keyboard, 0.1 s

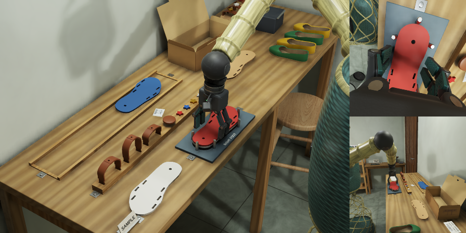R 122 1032 1394, -1 100 0, -80 -1 60, 81. Base. Camera 1080, 0 58 82, 100 0 0

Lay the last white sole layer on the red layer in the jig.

> a6 r12 s8 j2
